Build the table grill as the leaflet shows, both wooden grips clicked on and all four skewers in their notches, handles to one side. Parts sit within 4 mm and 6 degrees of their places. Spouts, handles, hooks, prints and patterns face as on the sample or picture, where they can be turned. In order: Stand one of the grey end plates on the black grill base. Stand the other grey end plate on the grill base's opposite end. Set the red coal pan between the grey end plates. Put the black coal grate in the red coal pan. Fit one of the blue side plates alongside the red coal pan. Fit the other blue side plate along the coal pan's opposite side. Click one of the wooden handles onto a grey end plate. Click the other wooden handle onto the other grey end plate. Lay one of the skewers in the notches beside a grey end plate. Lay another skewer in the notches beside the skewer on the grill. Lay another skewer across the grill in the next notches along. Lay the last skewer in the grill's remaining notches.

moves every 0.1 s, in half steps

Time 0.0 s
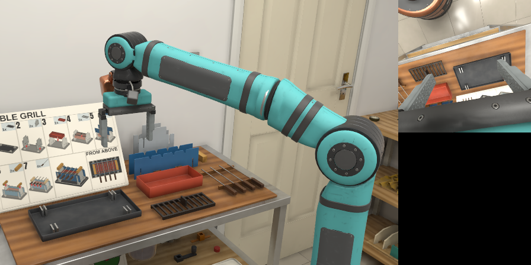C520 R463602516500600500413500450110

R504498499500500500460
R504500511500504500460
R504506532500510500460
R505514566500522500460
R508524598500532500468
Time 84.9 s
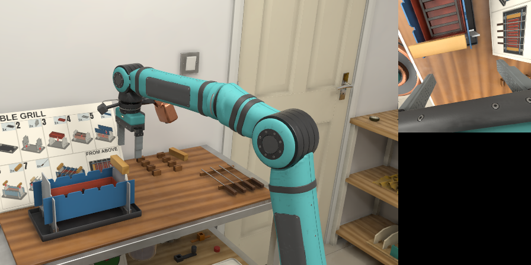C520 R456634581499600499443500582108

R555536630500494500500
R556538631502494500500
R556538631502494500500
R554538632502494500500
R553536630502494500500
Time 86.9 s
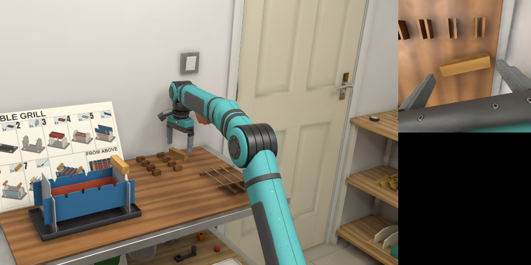C520 R492667671500600500431500572108

hold
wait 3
R497498496
hold
hold
hold
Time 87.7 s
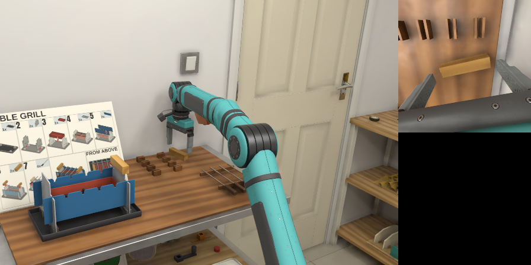C520 R492668671500600500431500572108

hold
R497514496
R495532497500498500500
R496546499
R498546498
R500532498
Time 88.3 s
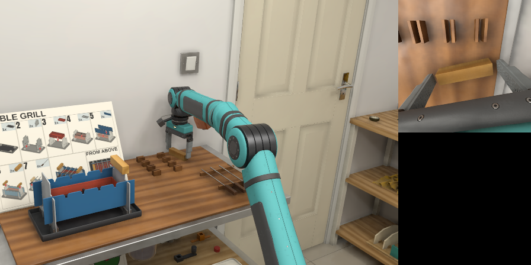C520 R491674671500600500430500572108

hold
hold
hold
hold
R502496498500500500460
R502496498500500500460
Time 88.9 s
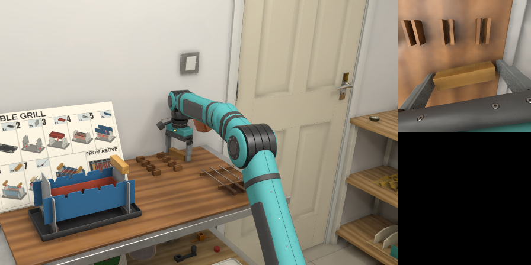C520 R491676671500600500430500572098

R500496498500500500460
R500498498500500500490
R499486496500500500490
R499466496500502500490
R492438483
R480414463500504500500
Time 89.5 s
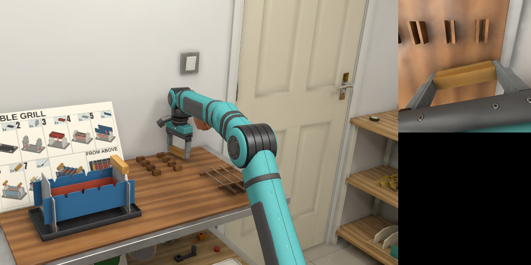C520 R491672671500600500431500572093

R466408435500504500500
R450418408500504500500
R443434389500504500500
R437446382500504500500
R434450379500504500500
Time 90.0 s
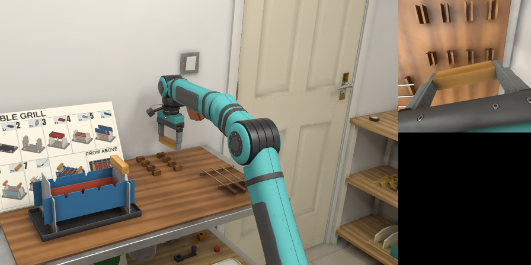C520 R482657654500600500433500574093

R434450379500504500500
R436450376498504500500
R436450376498504500500
R436452378498504500500
R436450378500504500500
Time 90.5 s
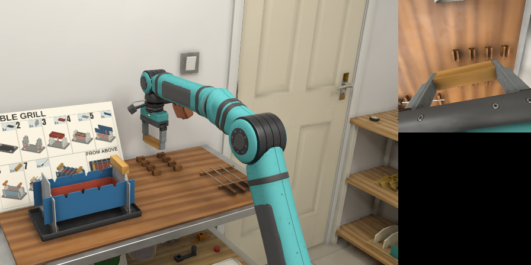C520 R468648629500600500435500576093

R436452378500504500500
R436450378500504500500
R436452378498504500500
R435452381498504500500
R433452381498504500500
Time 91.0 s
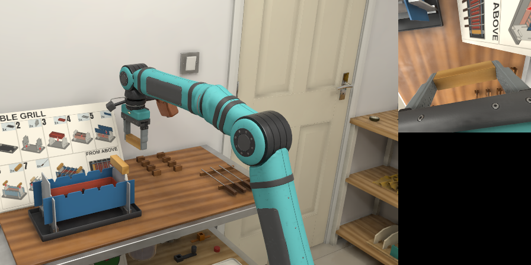C520 R455639605501600500437500578093

R431454382500504502500
R430456380500504502500
R428456380500504502500
R427458382498504500500
R423460385498504500500
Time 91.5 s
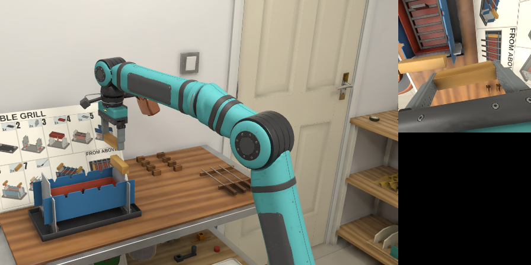C520 R440630581500600501440500580093

R421462386498504500500
R421460386498504500500
R419462386498504500500
R418464388498504500500
R414466389500504502500
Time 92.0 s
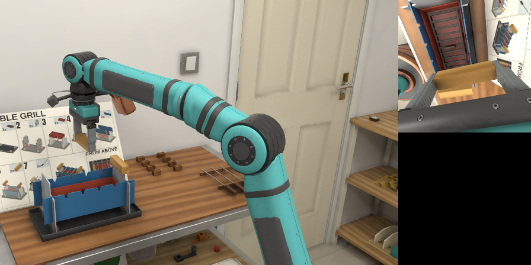C520 R423623558501600500442500582093

R414468391500504502500
R417478395500504502500
R423494404498504500500
R439526421498504500500
R458564445498504500500
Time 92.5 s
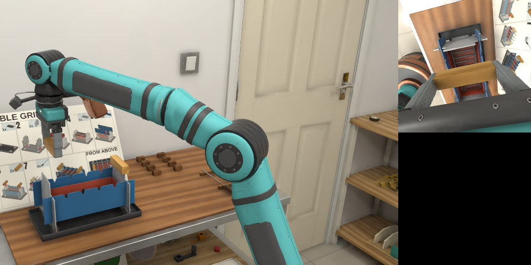C520 R406621538501600500445500583093

R479582470
R493580487
R499556496
R502530498
hold
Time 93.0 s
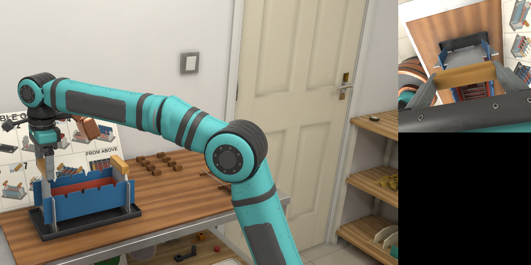C520 R403635534500600500446501584093

hold
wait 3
R504498501
R506498501
hold
hold
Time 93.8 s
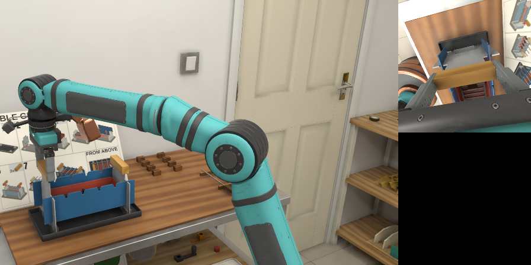C520 R403635535500600500446500584093

hold
R502508500498502502500
R500522498499502506500
R502532498
R502532498
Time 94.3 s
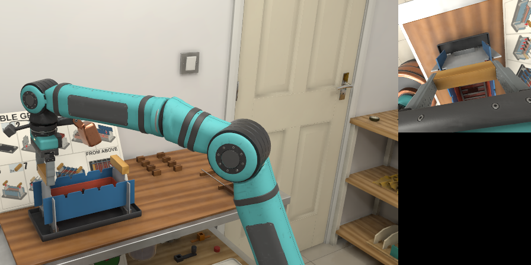C520 R403639534498600499446499584093

R504528499
R502524500
R502520500
R502522500
R502522500
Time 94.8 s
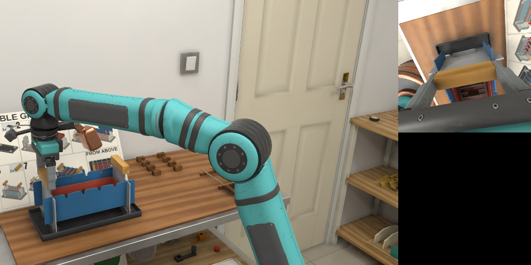C520 R403642535498600499447499584094

R502522498
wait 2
R502514498
R502506500
R502500500
R504494499
hold
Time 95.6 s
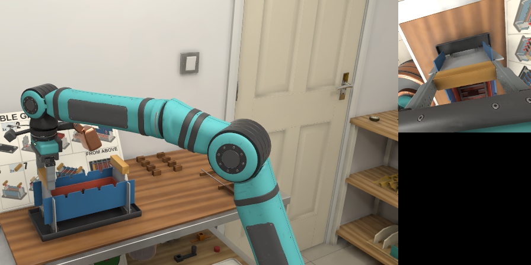C520 R403642535498600500446499584093

hold
R504492499
hold
hold
R504492499498500500515
hold
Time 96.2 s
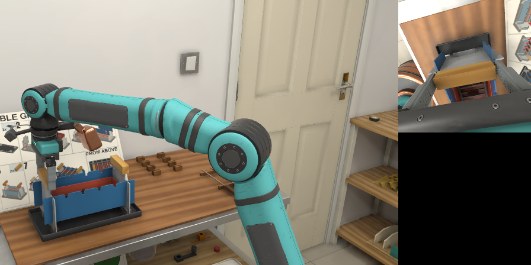C520 R403641535498600499446500584108

hold
R502498500
R502496500
R502476500
R504452499500498500460
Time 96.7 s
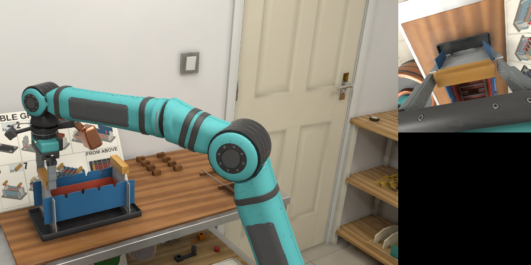C520 R403640535498600498446500584108

R513422503502488500460
R527406511502476500460
R559408527502466502490
R588424541500456502490
R611464555500456500490
